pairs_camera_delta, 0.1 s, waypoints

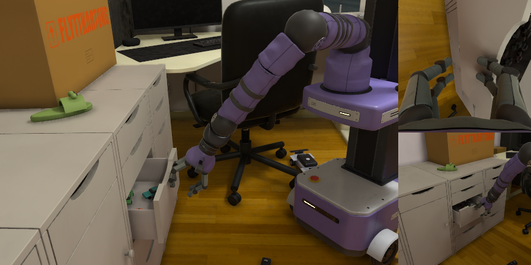R -51 168 1137, -49 78 40, -87 -48 -13, 45, tips 18 -30 147, 18 31 146, -18 31 147, -18 -30 147. Camera 1032, -5 -91 -40

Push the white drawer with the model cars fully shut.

position x=-37 y=-1 z=+4 rotation rx=-0.7 ry=+0.7 rz=-1.8 grip=+2 thumb thumb_x=+0 thumb_y=+0 thumb_z=+0 index index_x=+0 index_y=+1 index_z=+0 middle middle_x=+0 middle_y=+3 middle_z=+0 ring ring_x=+0 ring_y=+1 ring_z=+0
